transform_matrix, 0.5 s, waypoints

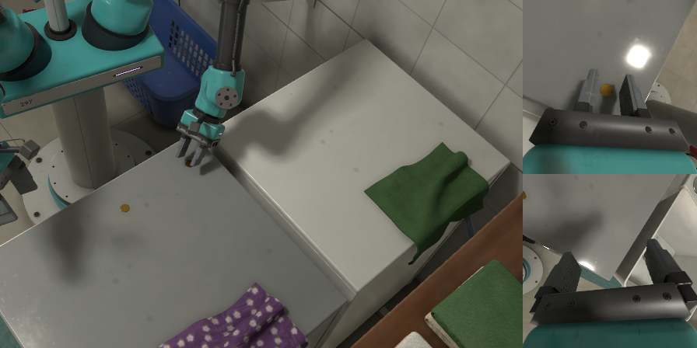R 612 -271 1060, 59 19 -79, 74 -51 43, 94. L 550 121 889, 34 -57 -74, -86 -51 -1, 33. Camera 1279 -252 2089, -42 35 -83, 49 87 12
right matrix: 0.317 0.744 0.587 0.612 0.839 -0.509 0.193 -0.271 0.443 0.432 -0.786 1.060; gripper: 0.094
left matrix: 0.373 -0.862 0.344 0.550 -0.644 -0.508 -0.573 0.121 0.668 -0.008 -0.744 0.889; gripper: 0.033

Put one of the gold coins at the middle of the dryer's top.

right matrix: 0.317 0.745 0.587 0.611 0.839 -0.509 0.193 -0.271 0.443 0.432 -0.786 1.060
left matrix: 0.373 -0.862 0.344 0.551 -0.643 -0.507 -0.573 0.120 0.669 -0.008 -0.744 0.870
